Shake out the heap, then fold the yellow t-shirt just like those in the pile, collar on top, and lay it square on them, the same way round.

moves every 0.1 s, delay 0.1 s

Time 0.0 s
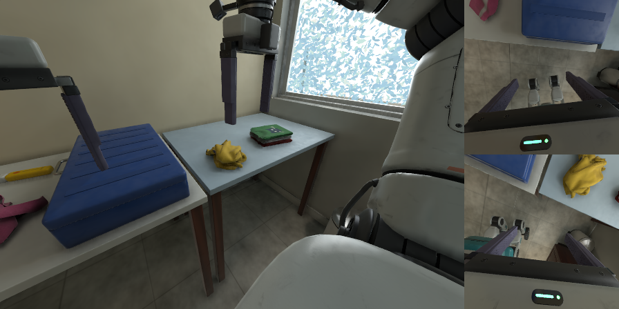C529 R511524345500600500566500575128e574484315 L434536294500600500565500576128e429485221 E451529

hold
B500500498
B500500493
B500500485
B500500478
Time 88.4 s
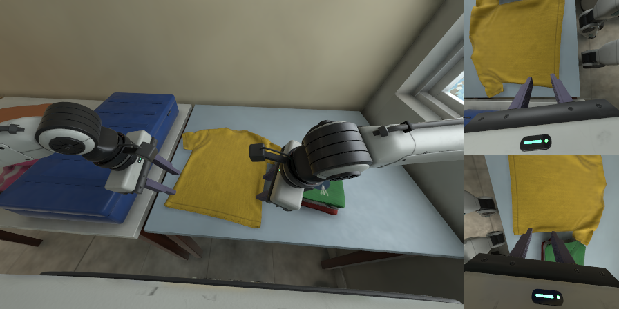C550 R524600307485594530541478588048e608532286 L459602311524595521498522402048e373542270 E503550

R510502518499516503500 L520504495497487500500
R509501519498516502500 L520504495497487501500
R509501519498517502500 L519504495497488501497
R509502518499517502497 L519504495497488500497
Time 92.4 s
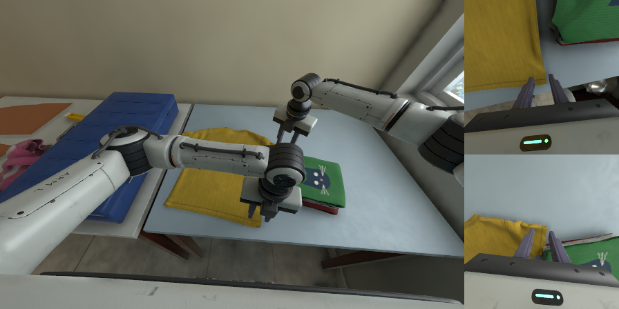C550 R555619363504599510576503436039e594543294 L521621293496600501598504479039e449558305 E503550

R500512500 L500509500
R500510499 L500507500
R500508500 L500506500
R500507500 L500505500
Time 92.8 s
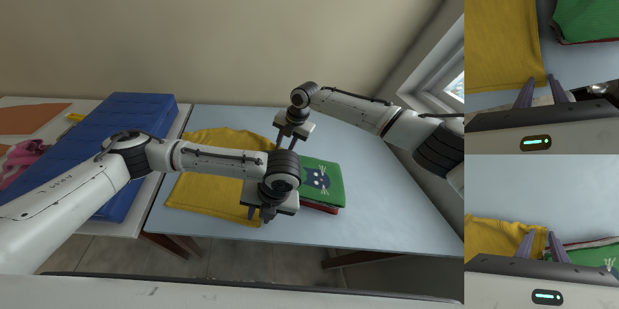C550 R555624362503600509576504436039e594546294 L521625293496600501598504479039e449560304 E503550

L500504500
R500502500 L500503500
hold
hold
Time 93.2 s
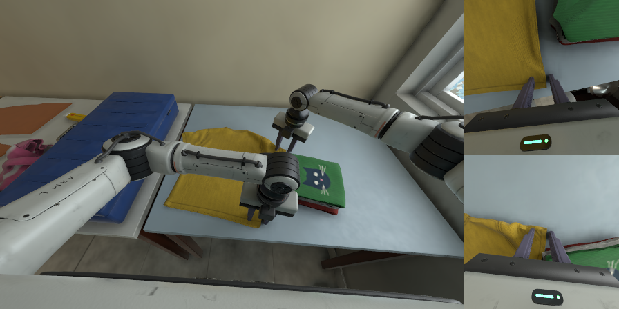C550 R555626363503600509576504436039e593547294 L521626293496600501598504479039e449561304 E503550

hold
R500501500 L500501500
R500502500 L500502500
hold
L500502500
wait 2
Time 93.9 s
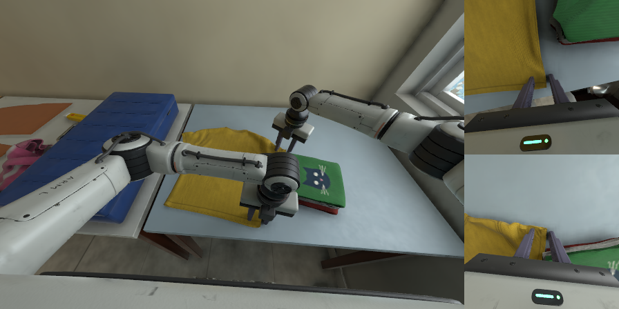C550 R555626363503600509576504436039e593548294 L521626293496600501598504479039e449561304 E503550

R500501501499500500494 L499502500500500500494
R499501502499500500488 L497502501500500499488
R497501502 L496502501
R497501502500500500491 L496502501500500500483
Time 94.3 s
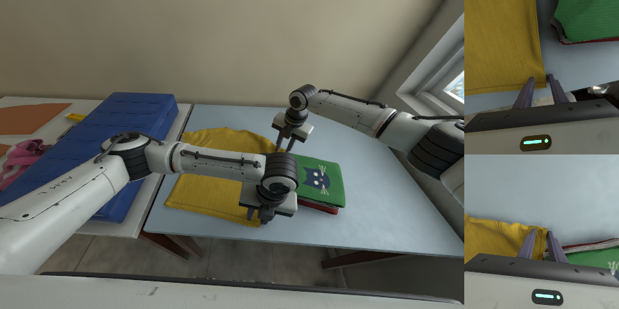C550 R555626363503600509576504436027e592548294 L520626293497600501598503479038e448561304 E503550

R497501502 L497502501
R498501502500500500494 L497503501499500500494
R498501502 L496503501
R498501502500500499494 L496503501500500500494
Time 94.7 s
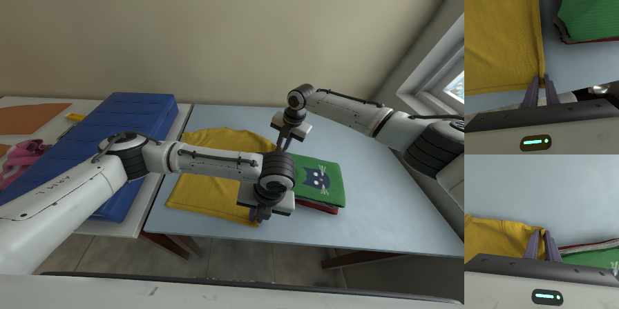C550 R554626364503600509576504436016e591548295 L519626293497600501598503478016e447561304 E503550

R497501503 L495503501
R497501503500500500495 L496503500500500500495
R497501503500500500495 L496503501500499500495
R498502502 L496503501
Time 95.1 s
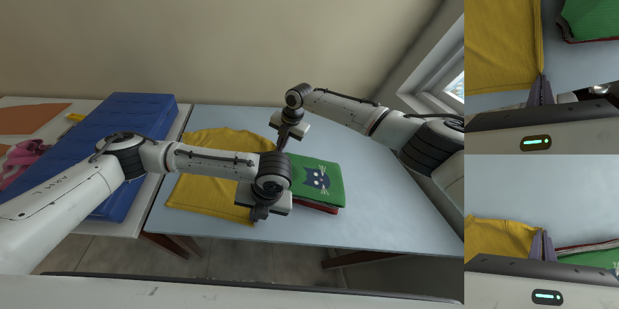C550 R553626365503600509576503436004e589548296 L518626293497600501598503478003e446561305 E503550

hold
hold
R499502501500500501490
hold
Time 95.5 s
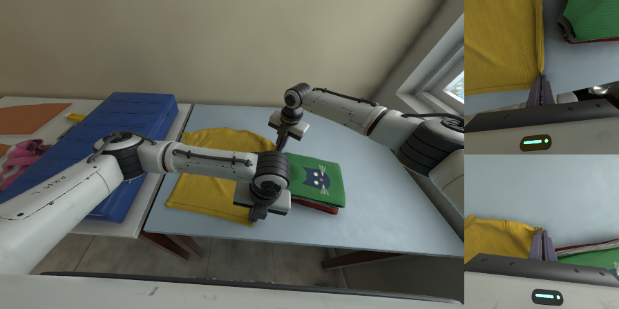C550 R552626365503600509576503436003e588548296 L517626294497600501598503479003e445561305 E503550

hold
R498497501501499499500 L498501500
R495492501502498497500 L497499501499500500500
R492486502504497495500 L496496501499500499500e494495501
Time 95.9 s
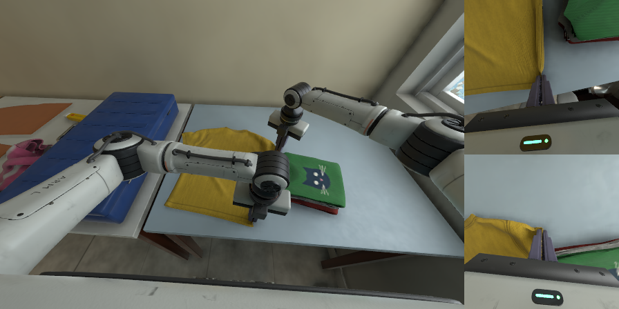C550 R552625365504599510577503436003e588547296 L517626293497600501598503479003e444561304 E503550

R489482503505496495500 L497493500500500498500
R489481503505496494500 L497492500500500497500
R488483502505495494500 L496493501499500497500
R486482503506494495500 L495493502499500497500
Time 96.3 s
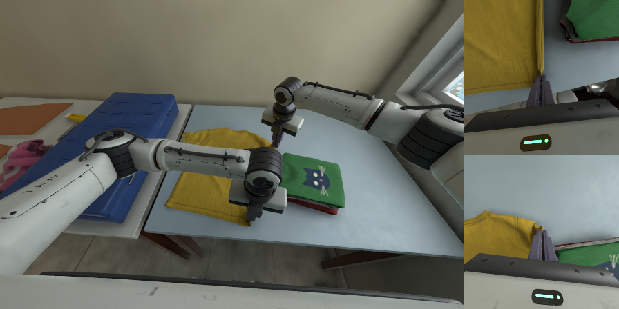C550 R547618366512598517581500441003e587544297 L515624294501600500598499479003e441560305 E503550

R485482503506492496500 L494493501499500496500
R484483503507492496500 L494493501499500495500
R483485503507492496500e496489502 L494494501499500495500
R482487504507491497500 L493495502499500495500
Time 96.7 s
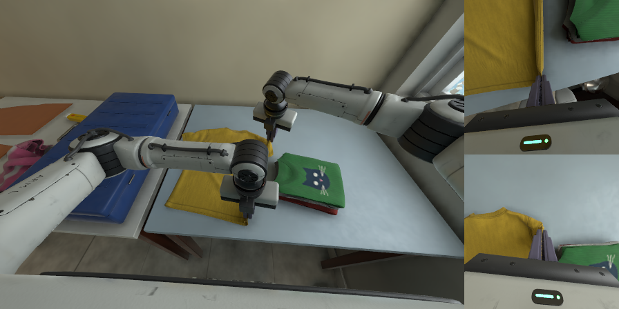C550 R540611368516594529587500451003e585540298 L513621294507600499597493479003e434560305 E503550

R481489504506490497500 L493496502499500495500
R480491504506490498500 L492496501498500495500
R479491505506490498500 L492496501498500494500
R478492505505490498500 L492496502499500494500
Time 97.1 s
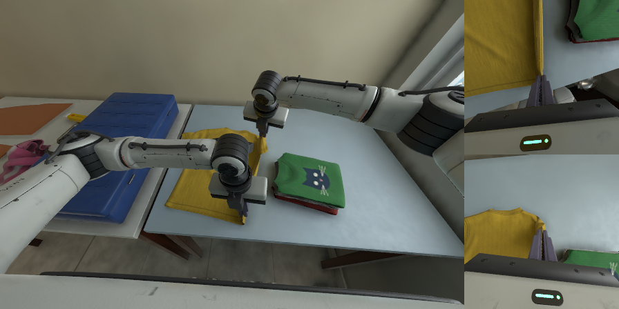C550 R531606370515590540593501464003e583537299 L509619295515599497597484479003e426561304 E503550

R477494505505490498500 L491497502499500495500
R481497504504491499500 L492498501499500496500
R487498503503494499500 L495499501499500497500
R493499501502497500500
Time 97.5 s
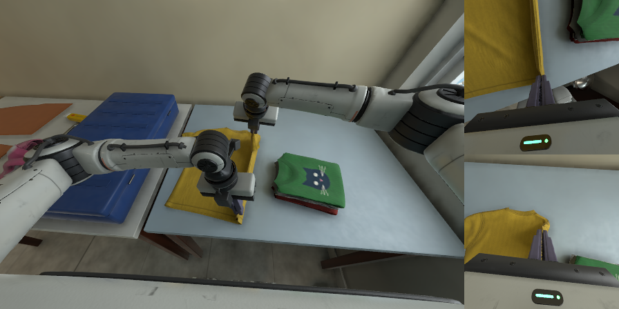C550 R523603372511587548597500477003e579537300 L506617296523597495595477479003e417561301 E503550

hold
L500500500
hold
hold
hold
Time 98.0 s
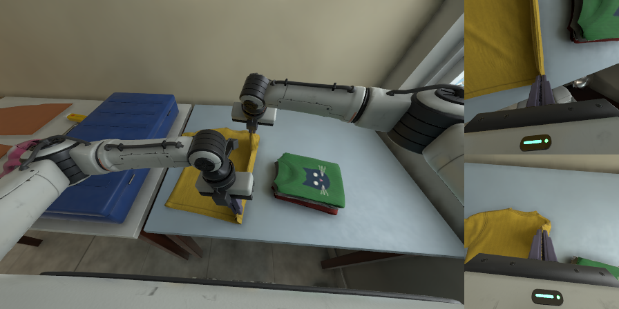C550 R522603372510587549598500479003e579537300 L505617296523597495595476480003e415561300 E503550

hold
L500500500500500499500
R498500500
R494501501500498499500e493497502 L498500500500500499500
R490502502500497497500 L497501501500500498500
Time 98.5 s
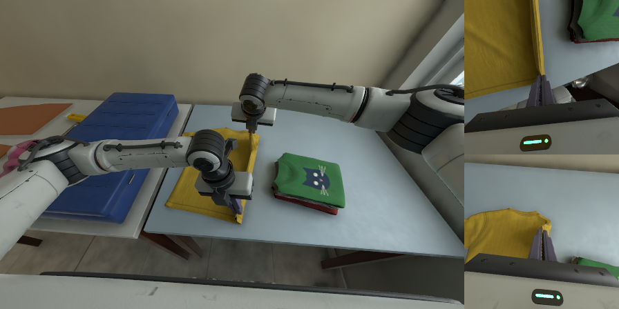C550 R521603372510587549598500479003e578537300 L505617296524597495595475480003e415562300 E503550

R485503504500496496500 L495502501499500496500
R482504504500495496500 L493502501499500495500
R481506504500494496500 L493502502499500495500
R482507504500494496500 L493502502499500495500
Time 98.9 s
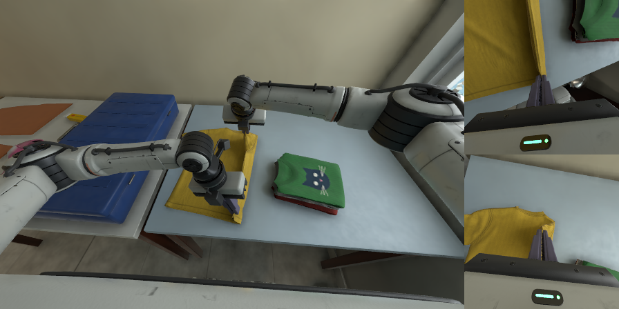C550 R514605373512586549599494486003e571537302 L503618296530595494593470480003e409563297 E503550

R482508504499494496500 L494502501499500495500
R483508503499494496500 L494503501499500495500
R484509503500495496500 L494504501499500495500
R484510504500495496500 L495504501499500496500
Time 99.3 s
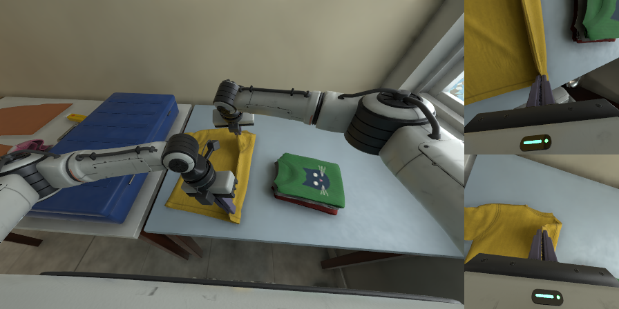C550 R507609375513586549599488494003e561539302 L500620297537593492590462480003e402564293 E503550

R484512503499495496500 L495504501499500496500
R486513503499495497500 L495504501499500495500
R487514503499495497500 L495505501499500495500
R487515503499495496500 L496506501499500495500
